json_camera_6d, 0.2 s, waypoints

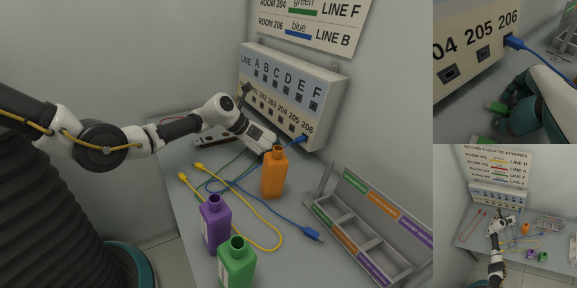R 171 10 690, 39 39 83, 74 39 -54, 17, tips 15 24 124, 15 69 125, 6 44 74, -10 40 66, -22 39 60. Base. Camera 442, -2 -80 -60
{"arm": {"position": [0.171, 0.010, 0.690], "rotation": [0.539, -0.831, 0.137, 0.744, 0.393, -0.540], "gripper": 0.017, "thumb": [0.015, 0.024, 0.124], "index": [0.015, 0.069, 0.125], "middle": [0.006, 0.044, 0.074], "ring": [-0.010, 0.040, 0.066], "little": [-0.022, 0.039, 0.060]}, "base": [0.000, 0.000, 0.000]}

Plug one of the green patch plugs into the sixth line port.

{"arm": {"position": [0.170, 0.010, 0.690], "rotation": [0.539, -0.831, 0.137, 0.744, 0.394, -0.540], "gripper": 0.010, "thumb": [0.015, 0.029, 0.124], "index": [0.014, 0.064, 0.125], "middle": [0.006, 0.043, 0.074], "ring": [-0.010, 0.040, 0.066], "little": [-0.021, 0.039, 0.060]}, "base": [0.000, 0.000, 0.000]}
